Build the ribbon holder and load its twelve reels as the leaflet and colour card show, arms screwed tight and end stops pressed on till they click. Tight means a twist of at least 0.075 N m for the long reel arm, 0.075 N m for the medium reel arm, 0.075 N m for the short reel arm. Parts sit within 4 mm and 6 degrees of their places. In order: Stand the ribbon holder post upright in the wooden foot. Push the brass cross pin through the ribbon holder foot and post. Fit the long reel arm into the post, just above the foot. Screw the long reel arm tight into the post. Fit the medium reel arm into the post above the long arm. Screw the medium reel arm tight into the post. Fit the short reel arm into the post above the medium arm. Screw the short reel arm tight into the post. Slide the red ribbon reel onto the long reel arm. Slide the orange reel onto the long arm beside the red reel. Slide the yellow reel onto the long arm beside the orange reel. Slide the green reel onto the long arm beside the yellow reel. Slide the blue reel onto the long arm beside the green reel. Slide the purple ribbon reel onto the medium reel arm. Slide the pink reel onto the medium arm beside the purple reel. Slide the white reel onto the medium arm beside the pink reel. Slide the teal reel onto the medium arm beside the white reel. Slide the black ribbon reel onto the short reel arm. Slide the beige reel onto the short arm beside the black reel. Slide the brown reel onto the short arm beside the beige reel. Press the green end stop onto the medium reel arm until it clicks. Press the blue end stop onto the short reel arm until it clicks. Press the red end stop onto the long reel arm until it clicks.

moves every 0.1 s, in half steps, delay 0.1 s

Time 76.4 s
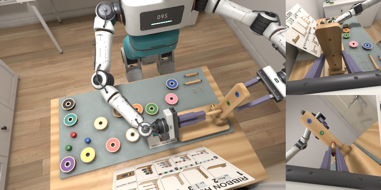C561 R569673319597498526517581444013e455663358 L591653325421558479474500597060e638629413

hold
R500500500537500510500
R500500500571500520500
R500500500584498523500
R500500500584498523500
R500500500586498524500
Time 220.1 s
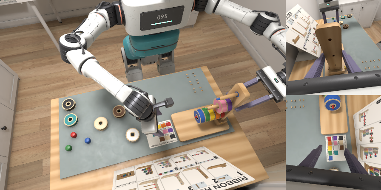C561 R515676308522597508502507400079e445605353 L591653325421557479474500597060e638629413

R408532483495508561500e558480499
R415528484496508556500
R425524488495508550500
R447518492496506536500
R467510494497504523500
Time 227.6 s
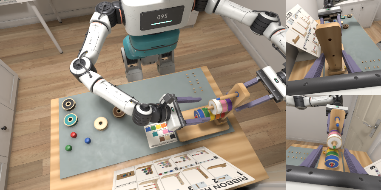C561 R553657317589540520521504402076e436631352 L591653325421557479474500597060e638629413

R377528496511516537500
R375530497511518541500
R374530500511520541500
R370532501511520541500e442454538
R370532501512518543500e454460535
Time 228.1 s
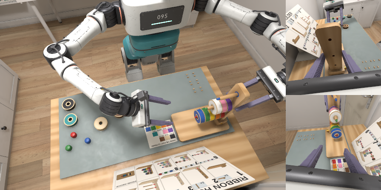C561 R523664317576565511501517401076e416620362 L591653325421557479474500597060e638629413

R372528500512518543500e463468531
R370528501512520543500
R368528502512520543503
R368528502512520543500
R368528502510520544500
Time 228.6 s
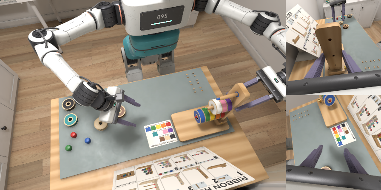C561 R487672318548587508474523406076e406615370 L591653325421557479474500597060e638629413

R367526505510520544500
R367524505512520543500e490488513
R366524503512520543500e493490509
R366522503513520545500e496494506
R367522505513520545500e499496503
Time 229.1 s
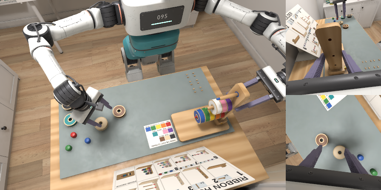C561 R447679319510599513447516417079e402613375 L591653325421557479474500597060e638629413

R369520504512520543500e499498503
R372518505511518541500
R383516506509516537500
R412512503506512530500
R444506500505508522500
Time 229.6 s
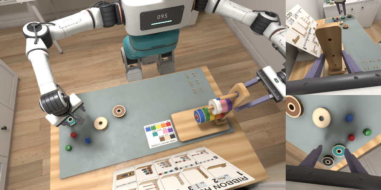C561 R418684321482596522431504427079e401614375 L591653325421557479474500597060e638629413

R472502501503504512500
hold
hold
R501500497
hold
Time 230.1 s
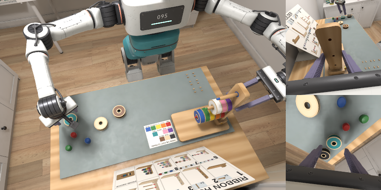C561 R413684321476594524429500429079e402614374 L591653325421557479474500597060e638629413

R500502500
R500516500
R500530500
R500542500
R502548499
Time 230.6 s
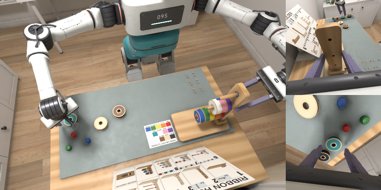C561 R413689321476594524429500429079e402616374 L591653325421557479474500597060e638629413

R500540500
R500524500
R500512500e502496499
R500508500500500500460
R502504499499500498460
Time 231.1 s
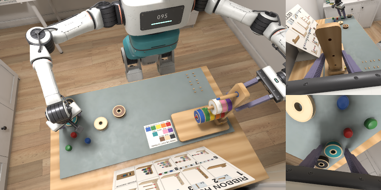C561 R413697321476594525429500429079e403617373 L591653325421557479474500597060e638629413

R500502500500500500460
hold
R500500500500500500460
R500500500500500500490
R500500500500500500490
R500500500500500500490
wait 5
R503478501
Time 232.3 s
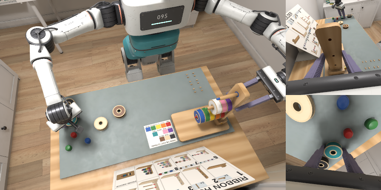C561 R413697321476594524429500429063e403617373 L591653325421557479474500597060e638629413

R511456500498500496500
R542446497496494486500
R577446493493486475500
R607456491492482466500
R622470491490480461500
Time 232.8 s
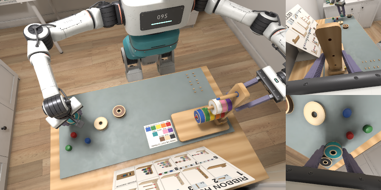C561 R425685320487597519435506424063e402614375 L591653325421557479474500597060e638629413

R627478491490480456500e502496499
R629476493490480456500e505496496
R631474492488480457500e506500493
R629474493488478457500e509504490
R628474493490478456500e512508486
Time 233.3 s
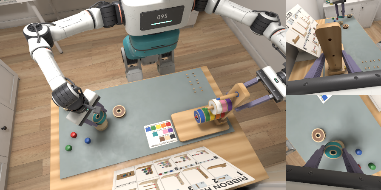C561 R460678318522597510456519412063e403614373 L591653325421557479474500597060e638629413

R629472493490480456500e516508482
R629472493489480455500e516510482
R628470493487480455500
R628470493488480457500
R628470495488478457500
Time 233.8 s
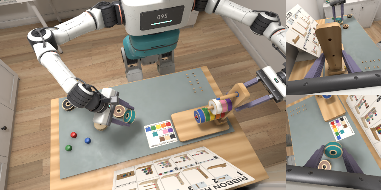C561 R494670316556582509483522404063e409617367 L591653325421557479474500597060e638629413

R626470494490480456500
R624468495490480456500
R624468495487480455500e550534465
R625468497487480455500e562536463
R620468496488480457500
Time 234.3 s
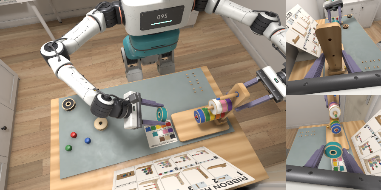C561 R529661315582556516511513401063e423625357 L591653325421557479474500597060e638629413

R614470497490482461500
R594476501494488470500
R571484504496494480500
R553492506498498490500
R538498508498498496500
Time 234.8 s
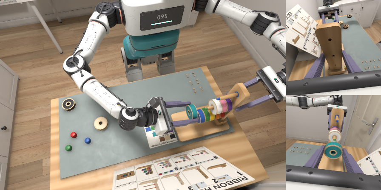C561 R554655315591533524525501403063e440634351 L591653325421557479474500597060e638629413

R521500504
hold
hold
hold
R511498504
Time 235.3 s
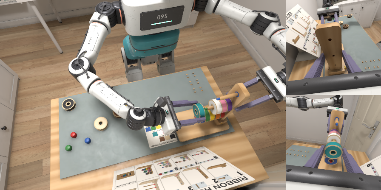C561 R558655316591532525526500403063e442634351 L591653325421557479474500597060e638629413

R523498508500502500500
R527498508
R525498507
R525500507
R527500506
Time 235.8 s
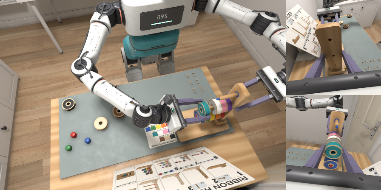C561 R565654318592532524525500403063e445634350 L591653325421557479474500597060e638629413

R525500507
R522500506
R515500504
R507500501500500500513
hold
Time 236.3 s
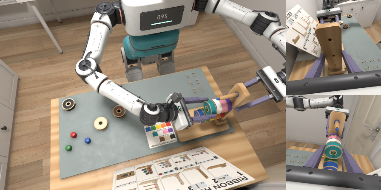C561 R569654319592532524525500403063e449634349 L591653325421557479474500597060e638629413

R503500501
hold
hold
hold
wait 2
R476500495
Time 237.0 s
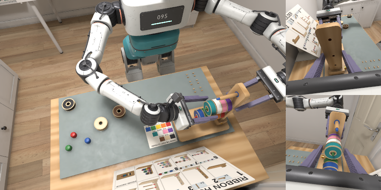C561 R570654319592532524525500403076e449634349 L591653325421557479474500597060e638629413

R448502490503500503500e465492504
R415508490511506511500e439482509
R395514499522510521500e422472516
R380522510532514530500
R374526517539516535500
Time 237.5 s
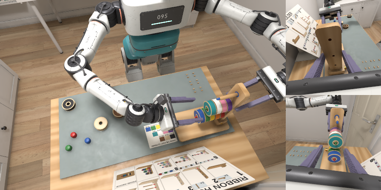C561 R550656318589539523519514403076e431629353 L591653325421557479474500597060e638630413

R372528522543518538500
R373528524543520540500
R372528522541520541500
R371528523541522541503e447468538
R371528523540524542500
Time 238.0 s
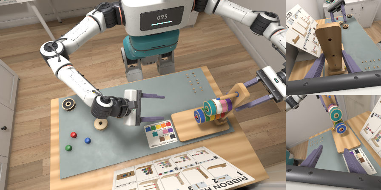C561 R515664324576559526489552415076e413621364 L591653325421557479474500597060e638629413

R371526523535526542500
R370528521533528542500
R369526519531530543500
R370526521530532544500
R370526521528534545500e468492538
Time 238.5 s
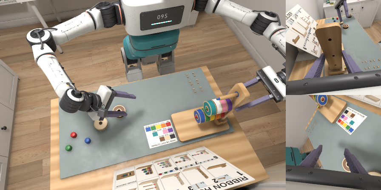C561 R480671330558576529446563444079e400618376 L591653325421557479474500597060e638629413

R370526521525536544500e469496539
R367524520523538544500e471502539
R367524520521538545500e474504537
R367524520517540545500
R367524520514540544500
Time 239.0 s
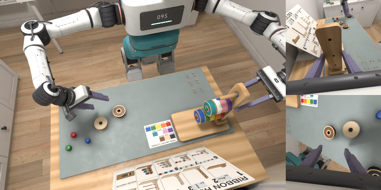C561 R445678337536588531411543482079e392619387 L591653325421557479474500597060e638629413

R367524520513540545500
R373522517513540545500
R382518518511538541500
R410514513509528531500
R440508508505518522500
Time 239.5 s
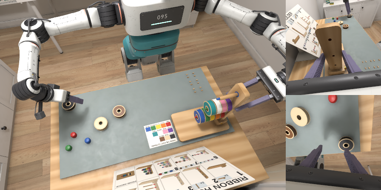C561 R412684342514594532402508521079e388623394 L591653325421557479474500597060e638629413

R469504504503508512500
hold
R497500499501500502500
hold
R500502500
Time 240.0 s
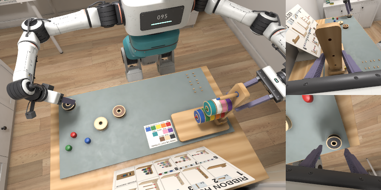C561 R406684343509594533404500526079e388623395 L591653325421557479474500597060e638629413

R502514499
R499528498
R499542498
R499548498
R499538498
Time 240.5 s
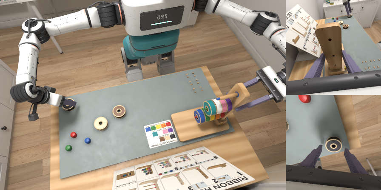C561 R406692343509594533404500526079e388624394 L591653325421557479474500597060e638629413

R499524498
R500512500
R500506500498500501460
R500504500498500501460
R500502500500500500460
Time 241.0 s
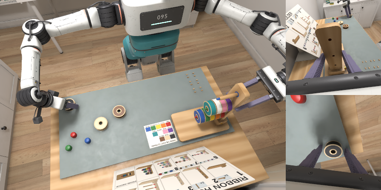C561 R406697342509594533404500526079e388625394 L591653325421557479474500597060e638629413

hold
R500500500500500500460
R500500500500500500490
R500500500500500500490
R500500500500500500490
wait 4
R502478499
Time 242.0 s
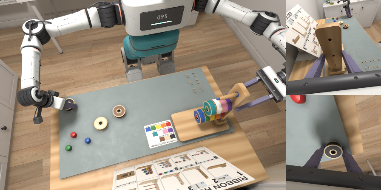C561 R406697342509594533404500526063e388625394 L591653325421557479474500597060e638629413

R510454498498496496500
R544438492496486486500e505484496
R581436487495474474500e509478485
R607444480491464465500e513480475
R620458479490460461500e517484469
